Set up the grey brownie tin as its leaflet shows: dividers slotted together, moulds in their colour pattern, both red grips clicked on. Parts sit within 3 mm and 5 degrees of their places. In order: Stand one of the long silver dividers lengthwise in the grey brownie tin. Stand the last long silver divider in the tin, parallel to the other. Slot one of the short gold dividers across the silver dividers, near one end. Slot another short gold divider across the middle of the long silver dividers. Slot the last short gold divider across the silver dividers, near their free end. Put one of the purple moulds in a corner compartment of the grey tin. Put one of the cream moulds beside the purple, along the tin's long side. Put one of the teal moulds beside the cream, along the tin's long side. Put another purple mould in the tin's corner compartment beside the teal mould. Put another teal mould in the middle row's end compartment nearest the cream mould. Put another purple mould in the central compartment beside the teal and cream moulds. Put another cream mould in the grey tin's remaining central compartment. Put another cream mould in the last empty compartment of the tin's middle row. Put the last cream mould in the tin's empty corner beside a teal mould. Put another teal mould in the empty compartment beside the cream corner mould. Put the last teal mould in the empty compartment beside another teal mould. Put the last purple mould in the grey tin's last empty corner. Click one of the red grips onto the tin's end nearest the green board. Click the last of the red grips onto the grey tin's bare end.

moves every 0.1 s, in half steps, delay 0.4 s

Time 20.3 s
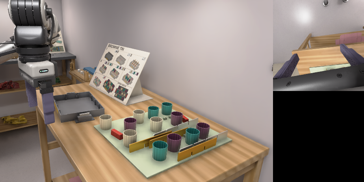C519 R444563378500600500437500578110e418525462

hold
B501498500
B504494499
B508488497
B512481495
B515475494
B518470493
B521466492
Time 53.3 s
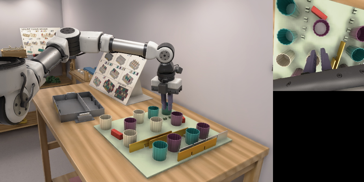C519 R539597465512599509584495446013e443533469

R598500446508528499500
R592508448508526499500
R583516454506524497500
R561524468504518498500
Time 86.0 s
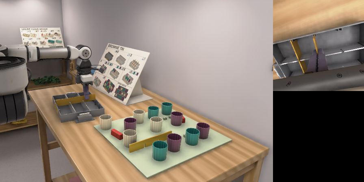C519 R440610523503600501544500410002e370548464

R502512500
R502512500
R500512500
R500510500
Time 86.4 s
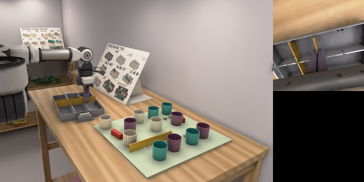C519 R440612523501600500544500410002e371549464

R500510500
R500510500
R500510500
R500510500
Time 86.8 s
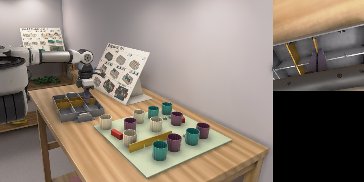C519 R440615523501600500544500410002e371550465

R500500500500500500500
hold
hold
hold
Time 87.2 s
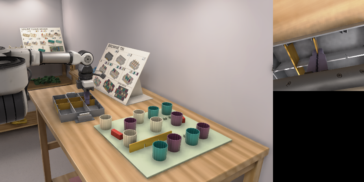C519 R440616523501600500544500410002e372550465

hold
hold
R500500500500500500511
hold
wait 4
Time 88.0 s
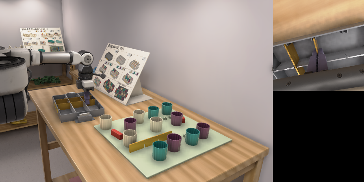C519 R440616523501600500544500410002e371550465

hold
R500480500
R500456498
R505428493
R516416482
R537432459500498500500
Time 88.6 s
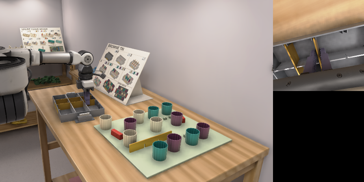C519 R440616523501600500544500410013e371549465

R557458435500496500500
R567482421498496500500
R571492419498496500503
R570500417
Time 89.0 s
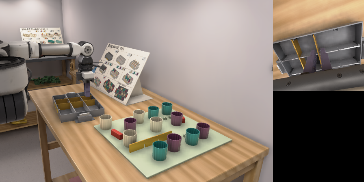C519 R443601520501600501544500410013e372541463

R570500417500496500500
R570500417
R570500417498496498500
R571500419498496498500
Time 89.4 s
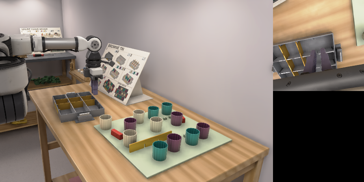C519 R457597504500600500547500412013e376537465

R571500419
R570500417500498500500
R570500417500496500503
R571500419498496500500
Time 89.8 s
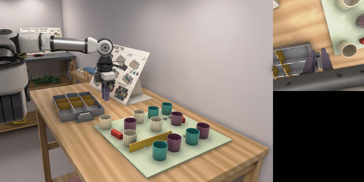C519 R472597486500600500549500413016e385534467

R569500419498496500500
R569500419e578498511
R570500417500496498500e583524516
R570502417e586530514
